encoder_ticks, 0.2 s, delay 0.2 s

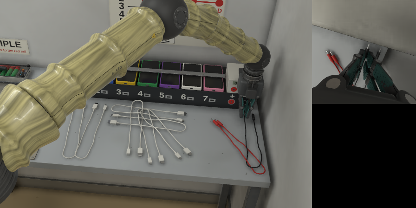R joints 105 17 -19 53 19 -52 -49, 905 -586 45, 0 0 -100, 29 -96 0, 9. Torso joints 724. Base. Camera -232 -666 974, 72 27 -64, 37 -93 3
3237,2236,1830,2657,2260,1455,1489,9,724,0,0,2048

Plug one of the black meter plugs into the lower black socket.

3227,2237,1831,2632,2260,1441,1498,0,724,0,0,2048
